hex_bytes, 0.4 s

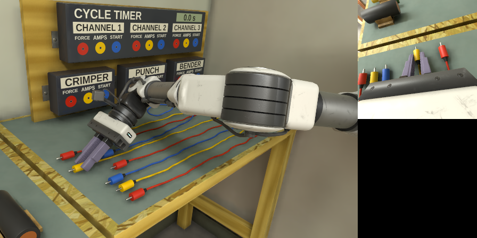R -181 362 579, -52 63 -57, -74 1 68, 15. Base. Camera 378, 4 38 93, 100 -9 0

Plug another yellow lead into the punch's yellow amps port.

90083F6A276E7FE872FFF800800800
